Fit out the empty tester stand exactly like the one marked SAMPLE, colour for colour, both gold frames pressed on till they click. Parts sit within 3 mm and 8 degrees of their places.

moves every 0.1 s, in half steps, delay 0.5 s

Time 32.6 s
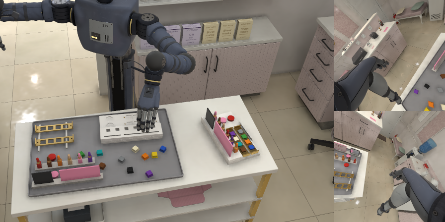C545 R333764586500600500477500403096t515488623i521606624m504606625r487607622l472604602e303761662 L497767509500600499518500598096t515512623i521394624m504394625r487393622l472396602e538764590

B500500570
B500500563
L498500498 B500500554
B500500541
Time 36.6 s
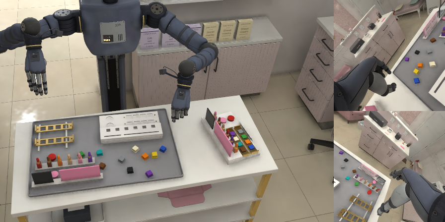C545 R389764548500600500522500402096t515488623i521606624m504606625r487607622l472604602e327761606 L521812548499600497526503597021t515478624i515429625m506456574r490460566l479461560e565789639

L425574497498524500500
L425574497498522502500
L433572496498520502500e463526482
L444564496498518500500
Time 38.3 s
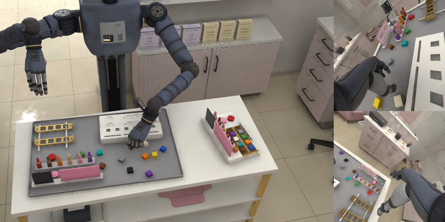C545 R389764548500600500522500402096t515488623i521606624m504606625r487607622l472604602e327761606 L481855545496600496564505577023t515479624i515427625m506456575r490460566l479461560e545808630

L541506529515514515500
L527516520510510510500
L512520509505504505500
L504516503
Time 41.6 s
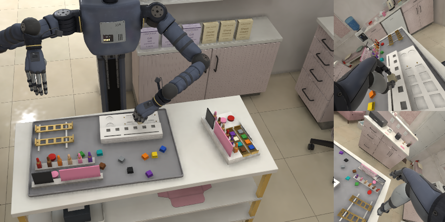C545 R389764548500600500522500402096t515488623i521606624m504606625r487607622l472604602e327761606 L484841576485599505595513529008t515468624i515434625m506456564r491459557l479459552e559806644

L500516500
hold
hold
hold
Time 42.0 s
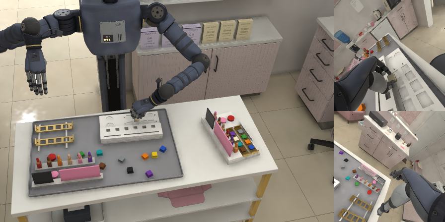C545 R389764548500600500522500402096t515488623i521606624m504606625r487607622l472604602e327761606 L481850585485599501598515513009t515468624i515434625m506455563r490458556l478458551e559810648

L502504502497500504500
L503510505496500507500
L504512503497500505500
L502512502
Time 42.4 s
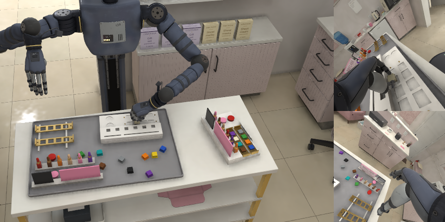C545 R389764548500600500522500402096t515488623i521606624m504606625r487607622l472604602e327761606 L481853585485599502598515513009t515468624i515434625m506455563r490458556l478458551e559811648

L502506502
L503502505
L502502502503500495500
L496504499506498489500
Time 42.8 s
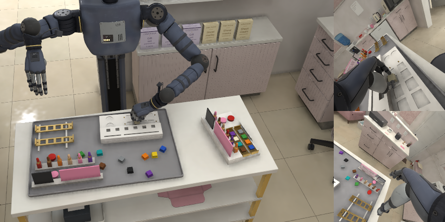C545 R389764548500600500522500402096t515488623i521606624m504606625r487607622l472604602e327761606 L482855586481598500597518512009t515468624i515434625m506455563r490458556l478458551e559812651

L495504497507498487500
L496504497506498489500
L498500498504498493500
L500500500
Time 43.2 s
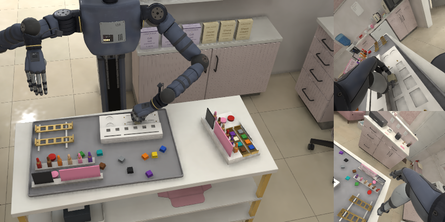C545 R389764548500600500522500402096t515488623i521606624m504606625r487607622l472604602e327761606 L482856586483598500598517513009t515468624i515434625m506455563r490458556l478458551e559812651

hold
hold
L500500502t500492498i501509498
Lt500497499i500503499
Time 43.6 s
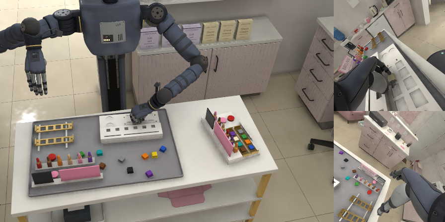C545 R389764548500600500522500402096t515488623i521606624m504606625r487607622l472604602e327761606 L482857586491599504599509515009t515468624i515434625m506455563r490458556l478458551e558811647

L499498504t500501500i500499500
Lt500502500i500498500
L499490504t500503500i500497500
L498482502t500504500i500496500
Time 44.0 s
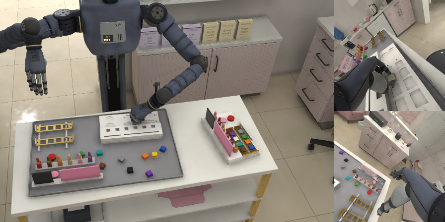C545 R389764548500600500522500402096t515488623i521606624m504606625r487607622l472604602e327761606 L481856586491599504599509515009t515468624i515434625m506455563r490458556l478458551e558811647

L492470490500494500500t500508500i500495500m500501505r500500503l500502504e503486486
L485462474500488500500m500502507r500501504l500501503
L472466447500478498500t500505500m500501507r500502507l501502506
L460478426498468498500m500500506r500500504l500500503
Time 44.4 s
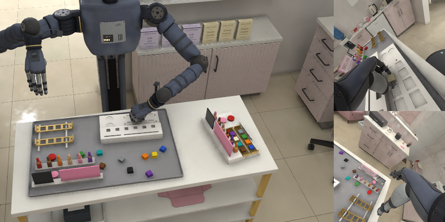C545 R389764548500600500522500402096t515488623i521606624m504606625r487607622l472604602e327761606 L481856587491599504599508515013t515471624i515432625m506455563r490458556l478458551e558811647

L452488416498464498500r500500504l500500503
L451496412498462498500r500500502l500500502
L451502410498462498500m500500501r500500502
L451506410498460498500r500500502
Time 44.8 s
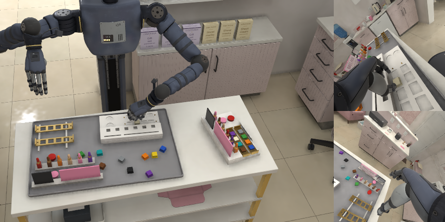C545 R390764548500600500522500402096t515488623i521606624m504606625r487607622l472604602e327761606 L478849581491600504597508524022t515478624i515427625m506457570r490459560l478460554e557808642

L451506410496460497500l501500501
L451508412496462497500r500501501
L451508412496462497500l500501501
L451510410496462497500l500501501
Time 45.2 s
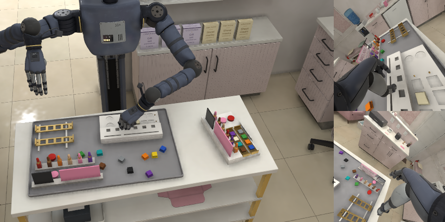C545 R389764548500600500522500402096t515488623i521606624m504606625r487607622l472604602e327761606 L468848562492600501587506549023t515479624i515427625m507457573r490459564l478460558e545809631

L451512410496462497500
L451514414496462497500
L455514423496464497500e406470462
L464516435498470498500e419458467
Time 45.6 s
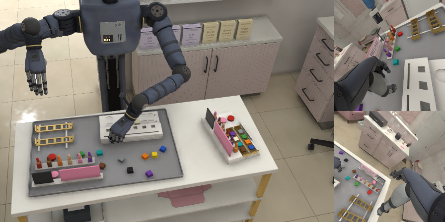C545 R389764548500600500522500402096t515488623i521606624m504606625r487607622l472604602e327761606 L457849543494600499570505572023t515479624i515427625m507457574r490460566l479460559e530809620

L480520459498482498500e443466478
L492522480496490497500e469484492
L499514494
hold
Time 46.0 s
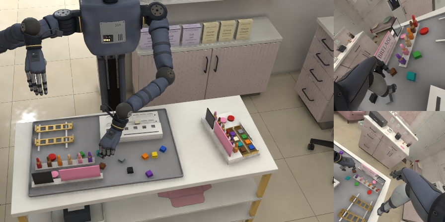C545 R389764548500600500522500402096t515488623i521606624m504606625r487607622l472604602e327761606 L447852525496600497548505588023t515479624i515427625m507457574r490460566l479461560e509804612

hold
L500502500
hold
L500502500t500497500i500504500
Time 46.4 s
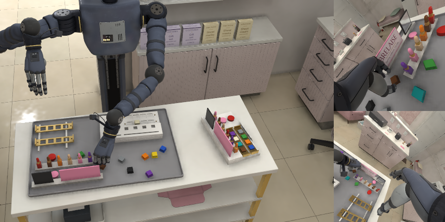C545 R389764548500600500522500402096t515488623i521606624m504606625r487607622l472604602e327761606 L444856519498600495540505592023t515479624i515427625m507457574r490460566l479461560e501799609

L502514500t500496500e498498498
L502524500502500502500i500504500e496496497
L502520500t500497500i500504500e497496495
L500512500500500500500t500497500i500505500e498494498
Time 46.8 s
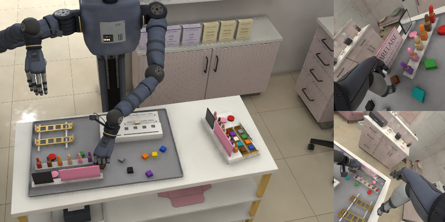C545 R389764548500600500522500402096t515488623i521606624m504606625r487607622l472604602e327761606 L444856519498600495540505592023t515479624i515427625m507457574r490460566l479461560e501800609

Lt500497500
Lt500497500i500505500
L502500500t500497500i500505500
L502498500t500496500i500505500
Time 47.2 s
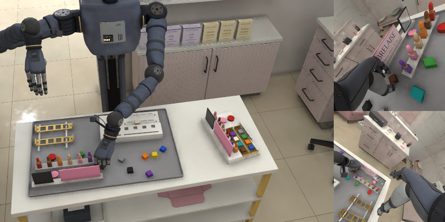C545 R389764548500600500522500402096t515488623i521606624m504606625r487607622l472604602e327761606 L444860519497600496540505592017t515475624i515431625m507457574r490460566l479461560e500799608

L502494500t500497500i500503499
L502486500t500493498i501508497m500500498r500500498l500499498
L504470503500498500500t501488497i502512496m500500497r500500497l501500497
L508458512498496500500t501487496m500500497r500500497l501499497
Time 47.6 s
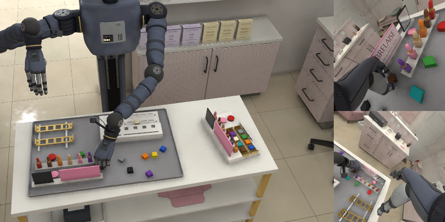C545 R389764548500600500522500402096t515488623i521606624m504606625r487607622l472604602e327761606 L444860519498600495540505592012t515473624i515436626m507457574r490460566l479461560e500798608

L524450532498492500500t501486496i502512496m500500497r500500497l501499497
L540448553496488497500i502512497m500500497r500500497
L553454568495484497500t501487497m500500497r500500497l500500498
L559464578495482497500
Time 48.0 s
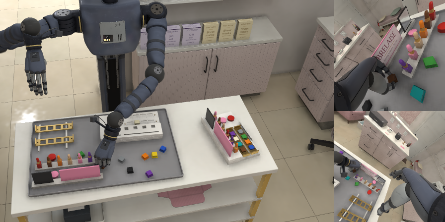C545 R389764548500600500522500402096t515488623i521606624m504606625r487607622l472604602e327761606 L445857519498600495539505592010t515472624i515438625m507457572r490460564l479461558e502798608

L562476582496480497500i502513496m500500497r500499497l500500498e590508537
L562482584496480497500e582506540
L562488584496482497500m500500497r500499498l500499498
L562490584496482497500
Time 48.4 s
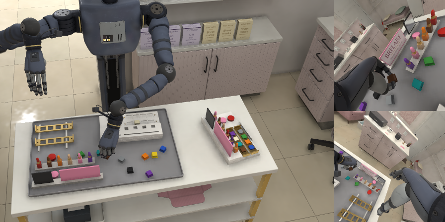C545 R389764548500600500522500402096t515488623i521606624m504606625r487607622l472604602e327761606 L452846529500600491531508595009t515471624i516437626m507457568r490460561l479460555e520798611

L564490585495480497500m500499498r499499498
L564490585495480497500
L562490584496482497500e557502551
L562494584497482495500e553498552
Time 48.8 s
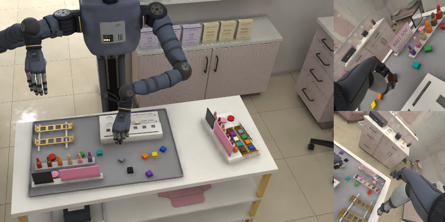C545 R389764548500600500522500402096t515488623i521606624m504606625r487607622l472604602e327761606 L466842546503599487518512598009t515471624i516437626m507457565r490459558l479459553e538800620

L564500585497480495500e549502557
L564506585495480497500e546504563
L561520582495480497500
L554536573496482497500
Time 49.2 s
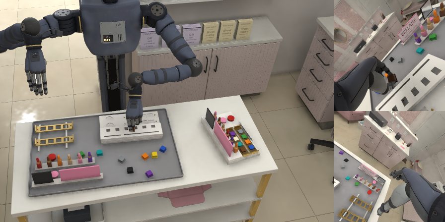C545 R389764548500600500522500402096t515488623i521606624m504606625r487607622l472604602e327761606 L479839564506598483504517599010t515471624i516437626m507456563r490458556l478459552e551802631

L537554549498488498500
L517564524500494498500t502487496m500499499r500499499l500499499
L505552507500498498500
L500534500e497508504
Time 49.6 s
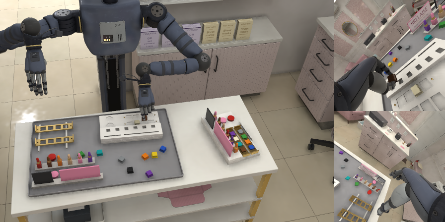C545 R389764548500600500522500402096t515488623i521606624m504606625r487607622l472604602e327761606 L493840582511597480490521597010t515471624i516437626m507456563r490458556l478459552e562803644

L500518500e498500498
hold
hold
hold
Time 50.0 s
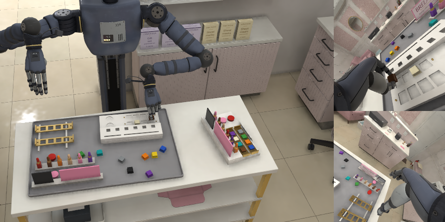C545 R389764548500600500522500402096t515488623i521606624m504606625r487607622l472604602e327761606 L498852589513597480485522596010t515471624i516437626m507455562r490458556l478458551e564807653

L500504500500498500500
L498510500500496498500
L496510501
L495504503500500500500
L500502502500502508500
